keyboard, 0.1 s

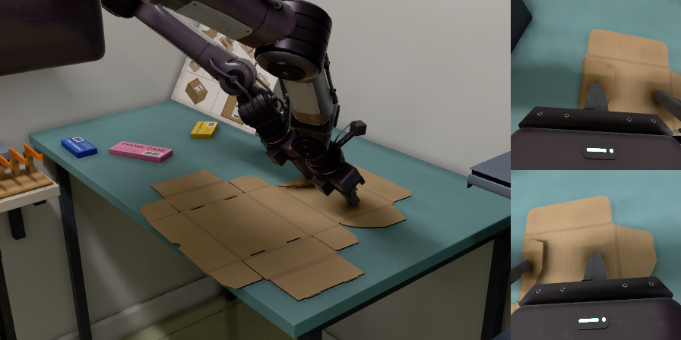R 187 617 1258, 44 81 39, 56 10 -83, 0. L 106 610 1378, 52 81 25, 56 -10 -82, 0. Base. Camera 635, -1 40 92, 100 2 0

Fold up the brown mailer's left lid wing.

R> r2 L> d1 r18 s2
